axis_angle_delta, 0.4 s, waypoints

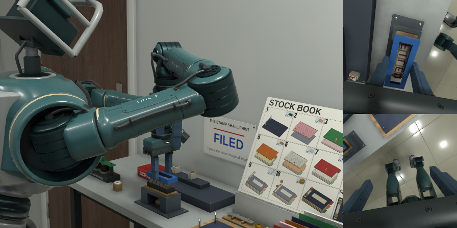R 352 -4 304, 0 0 -100, 0 -100 0, 110. L 425 251 111, 1 0 -100, -93 -36 -1, 40. Base. Camera -81 -1192 651, 34 91 -22, 94 -35 1

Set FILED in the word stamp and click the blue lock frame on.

right position: 0.0 0.0 0.0
left position: -0.4 0.1 -1.1; rotation: -0.46 0.80 0.39 0.2; gripper: 2.8
base: 0.0 0.0 0.0
